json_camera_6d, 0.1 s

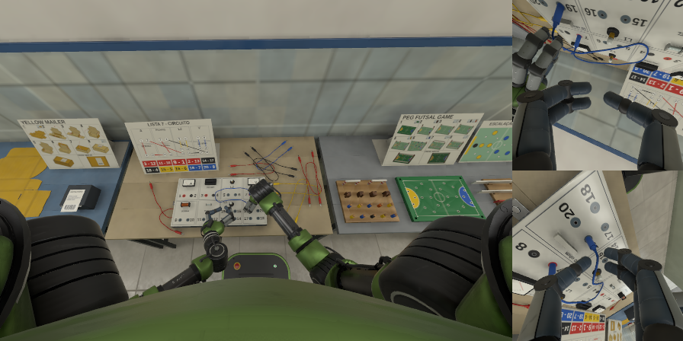R -31 168 936, -35 60 72, -37 62 -69, 18, tips 0 -18 145, 12 18 146, -12 17 146. L -142 165 873, 27 -59 76, -95 -4 30, 15, tips 0 16 129, 12 -16 130, -12 -15 130. Base. Head 0 62. Camera 1004, 0 -47 -88
{"right": {"position": [-0.031, 0.168, 0.936], "rotation": [0.862, 0.506, -0.004, -0.369, 0.621, -0.691], "gripper": 0.018, "thumb": [0.000, -0.018, 0.145], "index": [0.012, 0.018, 0.146], "middle": [-0.012, 0.017, 0.146]}, "left": {"position": [-0.142, 0.165, 0.873], "rotation": [0.141, 0.807, 0.574, -0.954, -0.044, 0.298], "gripper": 0.015, "thumb": [0.000, 0.016, 0.129], "index": [0.012, -0.016, 0.130], "middle": [-0.012, -0.015, 0.130]}, "base": [0.000, 0.000, 0.000], "head": [0.000, 1.082]}

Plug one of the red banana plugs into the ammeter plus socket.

{"right": {"position": [-0.030, 0.159, 0.924], "rotation": [0.819, 0.574, -0.010, -0.416, 0.580, -0.700], "gripper": 0.023, "thumb": [0.000, -0.021, 0.145], "index": [0.012, 0.020, 0.146], "middle": [-0.012, 0.020, 0.146]}, "left": {"position": [-0.150, 0.160, 0.879], "rotation": [0.290, 0.781, 0.553, -0.935, 0.107, 0.339], "gripper": 0.015, "thumb": [0.000, 0.016, 0.129], "index": [0.012, -0.015, 0.130], "middle": [-0.012, -0.015, 0.130]}, "base": [0.000, 0.000, 0.000], "head": [-0.001, 1.082]}
